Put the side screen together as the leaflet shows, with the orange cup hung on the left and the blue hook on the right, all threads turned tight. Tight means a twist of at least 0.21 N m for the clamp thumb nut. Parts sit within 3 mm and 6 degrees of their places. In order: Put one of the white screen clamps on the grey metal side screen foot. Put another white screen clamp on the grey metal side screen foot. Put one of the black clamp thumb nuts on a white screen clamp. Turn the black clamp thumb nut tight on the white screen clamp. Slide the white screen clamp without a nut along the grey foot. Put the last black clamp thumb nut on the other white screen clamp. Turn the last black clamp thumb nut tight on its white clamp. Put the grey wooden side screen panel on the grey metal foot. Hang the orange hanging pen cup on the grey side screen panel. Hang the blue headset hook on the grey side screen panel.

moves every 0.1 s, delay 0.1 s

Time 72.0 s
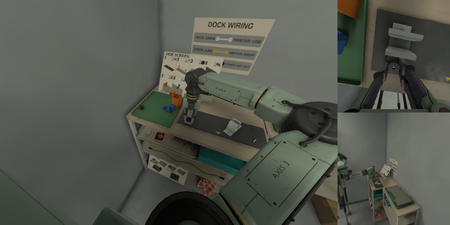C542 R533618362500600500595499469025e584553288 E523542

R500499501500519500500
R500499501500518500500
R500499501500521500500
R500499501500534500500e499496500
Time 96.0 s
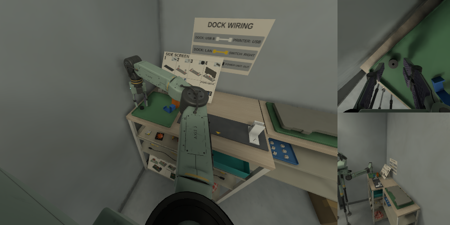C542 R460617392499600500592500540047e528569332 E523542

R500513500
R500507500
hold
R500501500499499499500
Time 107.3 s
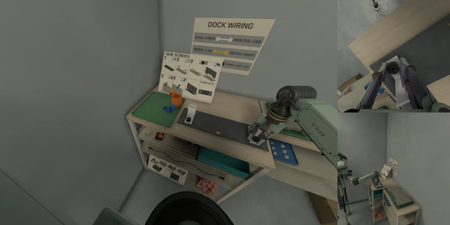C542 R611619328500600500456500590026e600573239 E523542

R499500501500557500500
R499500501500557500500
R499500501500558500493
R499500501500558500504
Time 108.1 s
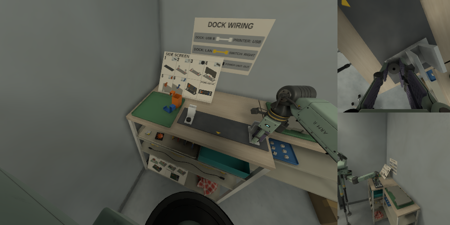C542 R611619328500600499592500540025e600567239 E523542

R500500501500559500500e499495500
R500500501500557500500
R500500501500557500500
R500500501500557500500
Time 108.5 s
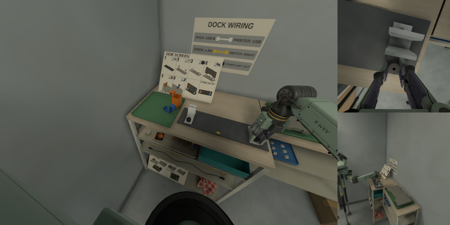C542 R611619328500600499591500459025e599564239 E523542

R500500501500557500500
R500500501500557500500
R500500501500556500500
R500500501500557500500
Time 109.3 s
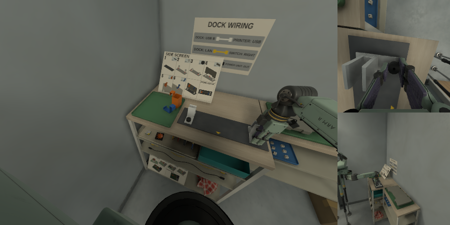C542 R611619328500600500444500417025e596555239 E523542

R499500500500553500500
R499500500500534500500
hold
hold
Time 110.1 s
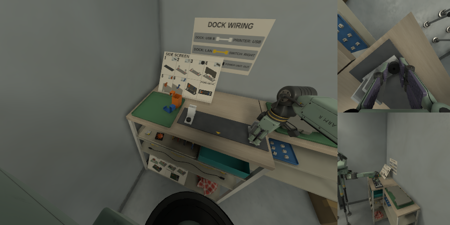C543 R611619328500600501421501438028e596553239 E523542

R500500500500442500500
R501500500500443500500
R500500500500443500500
R500501500500444500500
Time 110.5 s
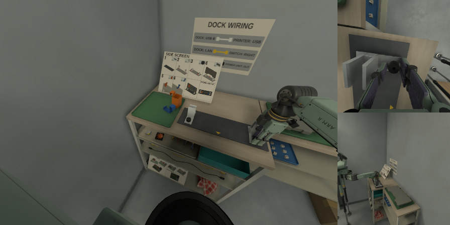C542 R611619328500600500503500400033e597558238 E523542

R500501501500443500500
R500500500500444500500
R500500500500445500500
R500500500500443500500
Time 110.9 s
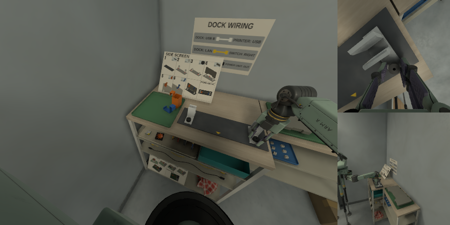C543 R611619328499600500568500427033e599563239 E523542

R500500500500444499500
R500500500500444500500e502511499
R500500500500443500500
R500501500500444500500
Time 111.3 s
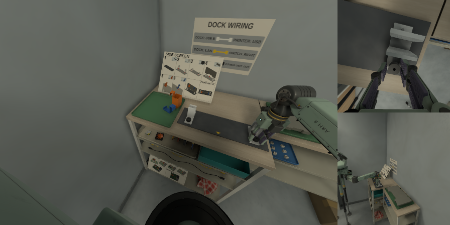C542 R611619328500600500600500499033e600567239 E523542

R500500500500443500500
R500499500500444500500
R500500500500444500500
R500500500500443500500
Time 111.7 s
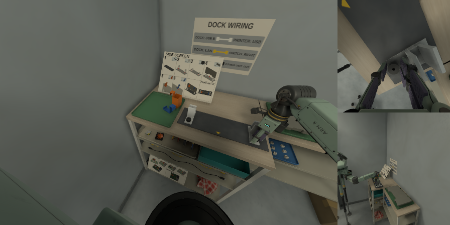C542 R611619328500600500568500573033e600570239 E523542

R500500500500444500500
R500500500500443500500
R500501500500444500500
R500500500500443500500
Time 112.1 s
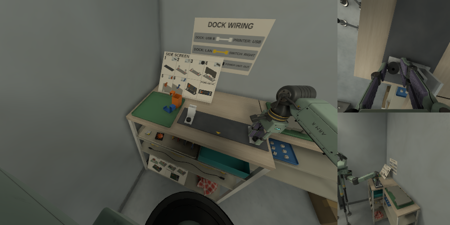C543 R611619328500600500493500600033e600572239 E523542

R500500500500451500488
R500500500500488500500
R500500500500531500500e500501500
R500500500500553500500
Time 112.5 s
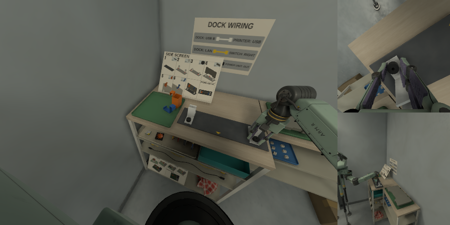C542 R611619328500600500455500589026e600573239 E523542

R499500501500557500500
R499500501500557500500
R499500501500557500493
R499500501500558500504
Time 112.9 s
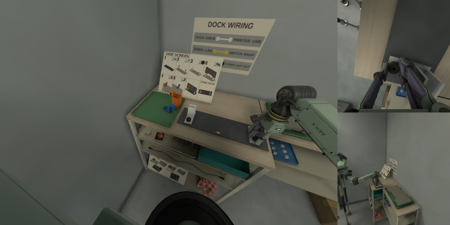C542 R611619328500600499534500594025e600571239 E523542

R499500501500557500500
R499500502500557500500
R500500502500558500500
R500499502501558500500
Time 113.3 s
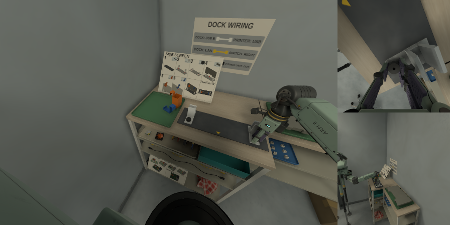C542 R611619328500600499595500530025e600567239 E523542

R500499501501558500500
R500499501500557500500
R500499501500558500500e499494500
R500499501500556500500
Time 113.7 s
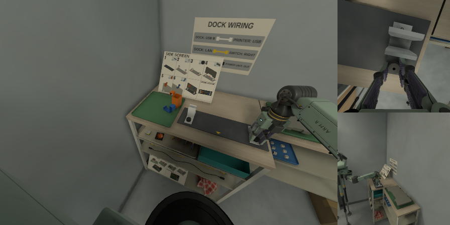C542 R611619328500600500586500450025e599564239 E523542

R500499501500556500500
R500499501500556500500
R500499501500557500500
R500499501500556500500
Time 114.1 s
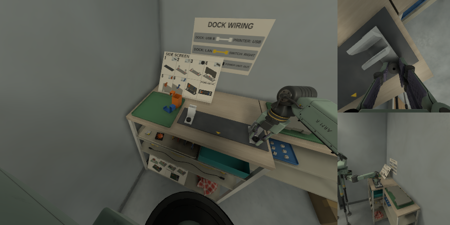C542 R611619328499600500523500403025e598561238 E523542

R500499501500557500500
R500499500499556500500
R500499500499557500500
R500499500499558500500
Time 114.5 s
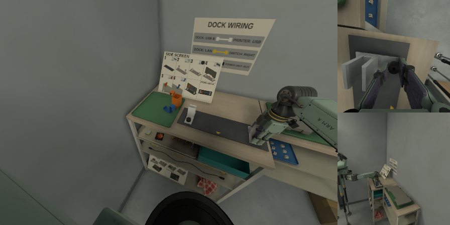C543 R611619328500600500453500412025e596555239 E523542

R499499500500549500500
R499499500500510500500
R499499500500470500510e504511500
R499499500500448500508
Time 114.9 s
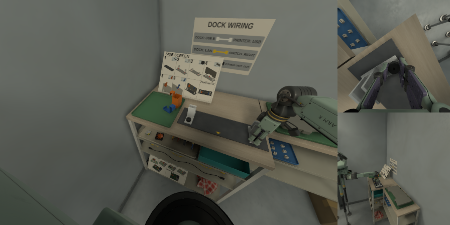C543 R611619328500600500423500436025e596554239 E523542

R500500500500443500500
R500500500500442500500
R500500500500443500500
R500500500500444500500
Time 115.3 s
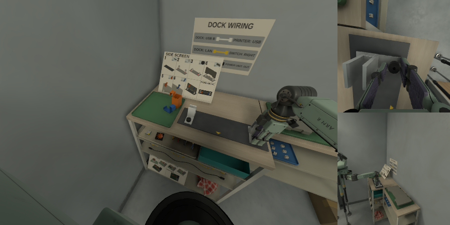C543 R611619328500600500494500400033e598559239 E523542

R500500500500444500500
R500501500500443500500
R500500500500444500500
R500500500500445500500
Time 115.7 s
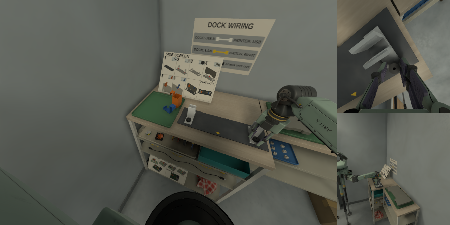C543 R611619328500600500568500427033e599563239 E523542

R500500500500444500500
R500500500500443500500
R500500500500443500500
R500501500500443500500
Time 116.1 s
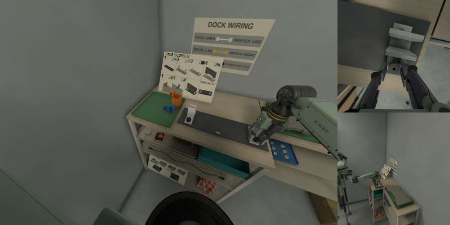C542 R611619328500600500600500500033e600567239 E523542

R500500500500444500500
R500500500500443500500
R500500500500443500500
R500500500500444500500
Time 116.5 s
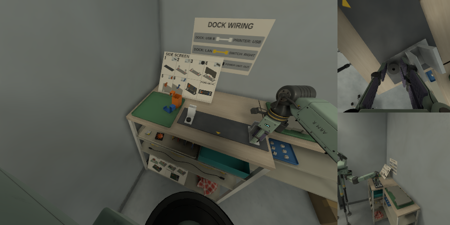C542 R611619328500600500568500574033e600570239 E523542

R500500500500444500500
R500500500500443500500e501509499
R500500500500443500500
R500500500500443500500
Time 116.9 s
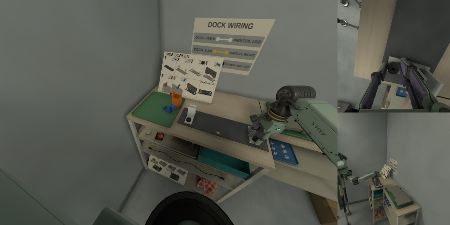C542 R611619328500600500493500600033e600573240 E523542

R500500500500448500500
R500501500500466500500
hold
R500500500
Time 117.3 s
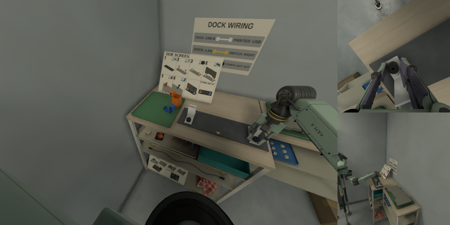C543 R611619328500600500437500578033e601574240 E523542

hold
R500500500500504500488
R500500500500523500500
R500500500500544500500
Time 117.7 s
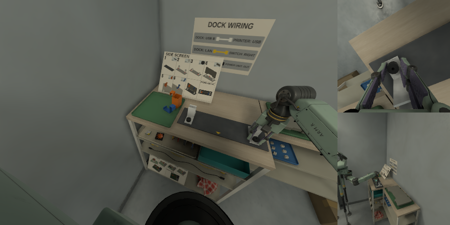C543 R611619328500600500441500581032e601574240 E523542

R500500500500555500500
R499499501500556500500
R499499501500557500500
R499499501501556500493e500499501
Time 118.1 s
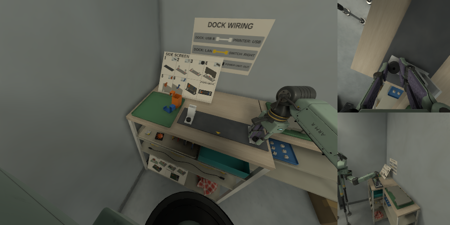C542 R611619328501600499525501597025e600571239 E523542

R499499502501556500504
R499499502501556500500
R499499502501557500500
R499499502500557500500
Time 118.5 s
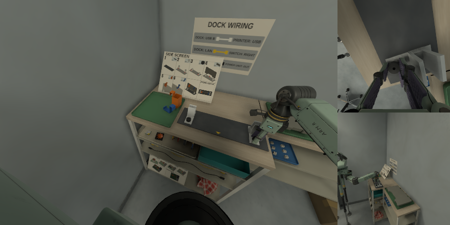C542 R611619328500600499583500556025e600569239 E523542

R500499502500556500500
R500499502501556500500
R500499502501558500500
R500499502500558500500
